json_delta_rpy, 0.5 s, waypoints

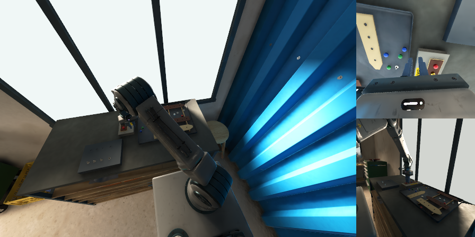R 560 327 84, 5 1 -100, -21 98 0, 15. Base. Camera -2 132 769, 62 -15 -77, -24 -97 0

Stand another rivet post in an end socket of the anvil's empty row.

{"arm": {"position": {"x": 74.9, "y": -66.7, "z": -27.5}, "rotation": {"roll": -0.1, "pitch": -1.8, "yaw": 0.4}}}
